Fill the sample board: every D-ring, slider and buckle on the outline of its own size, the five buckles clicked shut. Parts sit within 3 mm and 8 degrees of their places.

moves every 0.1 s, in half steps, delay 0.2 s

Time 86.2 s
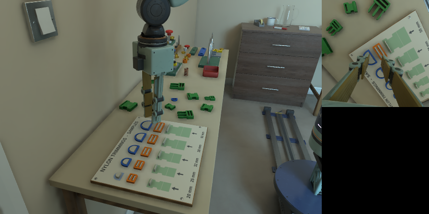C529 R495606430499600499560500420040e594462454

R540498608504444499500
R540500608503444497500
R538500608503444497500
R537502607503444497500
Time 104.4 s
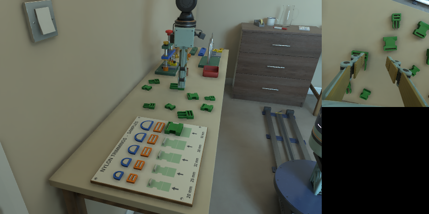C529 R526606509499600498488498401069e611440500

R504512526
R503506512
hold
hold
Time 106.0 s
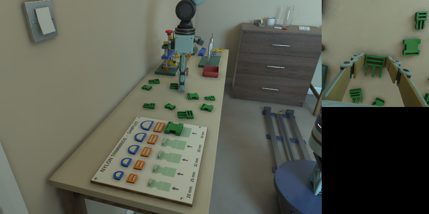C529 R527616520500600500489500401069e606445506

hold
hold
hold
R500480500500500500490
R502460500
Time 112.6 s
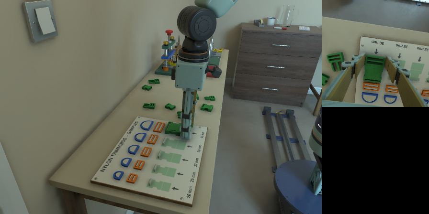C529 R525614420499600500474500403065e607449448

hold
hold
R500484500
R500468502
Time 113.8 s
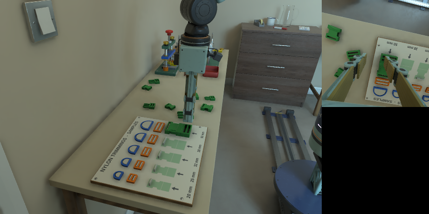C529 R527606435499600500482499402057e612442456

R519500606504484499500
R521498606504484499500
R521500608503484497500
R519502606502486498500
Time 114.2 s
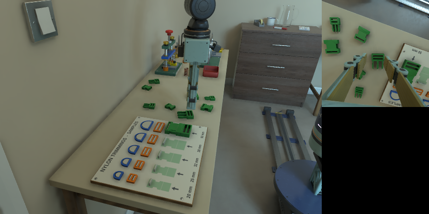C529 R531605457499600499494499400057e614438469

R518504604502486500500
R518508601504488499500
R516512584504492499500
R510514567504496499500
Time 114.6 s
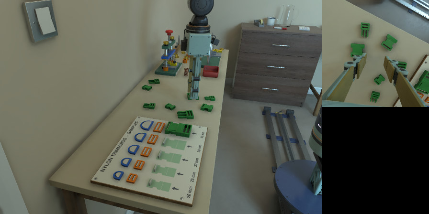C529 R535606479499600498505498400057e616435482

R508514545
R506512527
R503506512
hold
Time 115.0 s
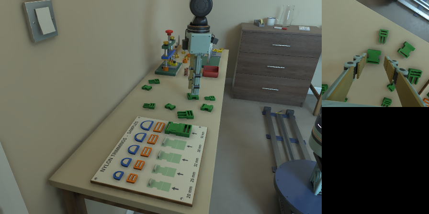C529 R537609492500600499507499400057e615435490

R500500500
hold
R500502500
R500512498
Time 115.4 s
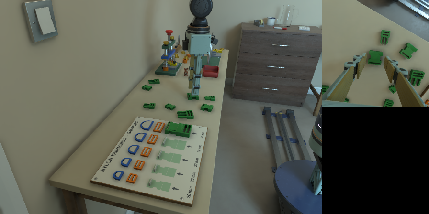C529 R538609493500600500507500400057e615436491

R500524498
R498530500
R498526500
R500518500
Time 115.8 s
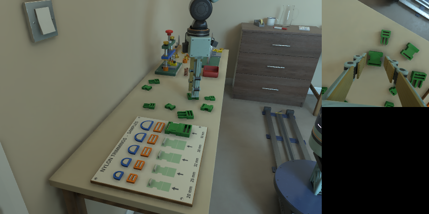C529 R538613493500600500507500400057e614437490

R500510500
hold
hold
R500500500500500500485
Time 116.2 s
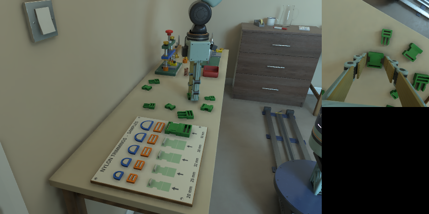C529 R538616493500600500507500400057e611439490

hold
hold
hold
hold
hold
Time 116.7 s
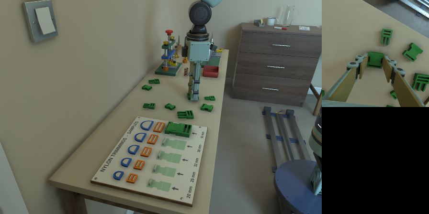C529 R537616493500600500507500400046e611439491

R500500500500500500493
R500500500500500500504
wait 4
R500478500
R500460498
R501452494
R495464485500502500500
R489474466500504500500
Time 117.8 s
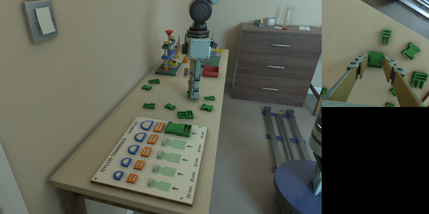C529 R537612493500600500507500400046e614437490

R484484444500506498500
R475496422500510498500
R470498408500512500500
R469500402500512502500
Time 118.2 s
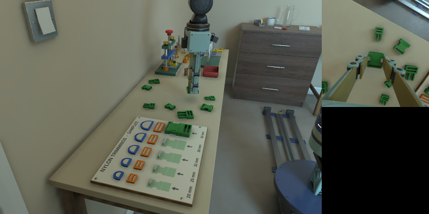C529 R535606486500600500504500400046e616435486

R469500402498510502500
R467502403496510501500
R469502402496512501500
R468500400496512501500
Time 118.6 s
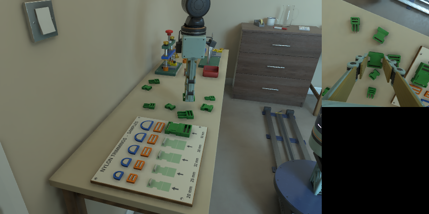C529 R529605466500600502496502400046e613438474

R468500400497512503500
R467502403497512503500
R466500401497512503500
R468500400498510500500
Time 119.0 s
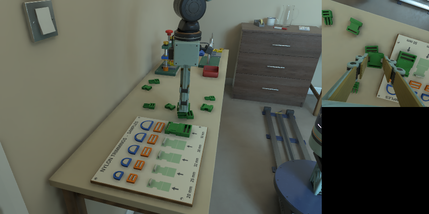C529 R522606445501600501487501401046e609443463

R469500402498510500500
R469504404497510503500
R470510408497510503500
R475512422
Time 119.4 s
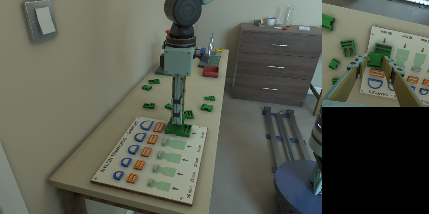C529 R516605424501600501479502402046e605450451

R478514437497504503500
R485512458497502503500
R491510475
R496504491
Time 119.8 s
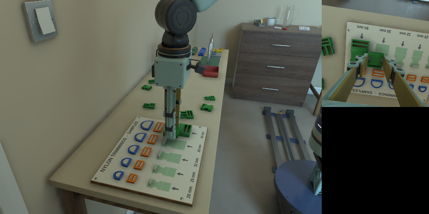C529 R510608407501600501474501404046e602458442

hold
hold
hold
R500506500
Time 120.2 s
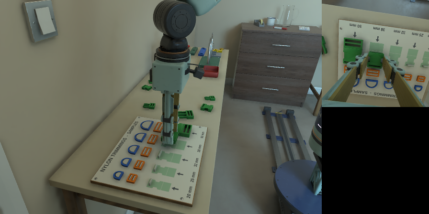C529 R509609404500600500473500404046e601459440

R500512500
R500518500
R500518502
R500516500
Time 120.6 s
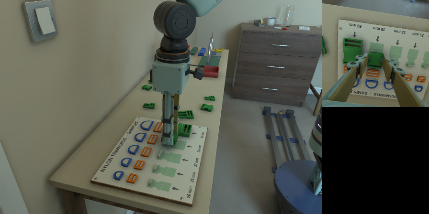C529 R509610404500600500473500404046e600460440

R500512500
R500508500
R500504500500500500510
R500502500500500500506
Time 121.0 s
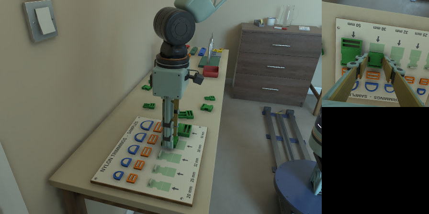C529 R509613404500600500473500404046e599461440

hold
hold
hold
hold
